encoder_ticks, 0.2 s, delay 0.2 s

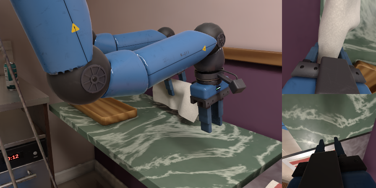R joints -18 11 93 0 -92 -89, 524 -71 131, 19 5 -98, 93 29 20, 34. L joints 8 20 77 -3 -77 -83, 629 307 123, 33 9 -94, -90 -25 -35, 64. Torso joints 845. Base. Camera 136 -569 388, 34 90 -28, 94 -35 1
1840,2172,3105,2042,999,1034,34,2144,2277,2921,2019,1175,1107,64,845,0,0,2048

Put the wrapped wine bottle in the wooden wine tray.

1840,2170,3108,2042,999,1034,34,2251,2176,3083,2049,1110,1006,50,845,0,0,2048
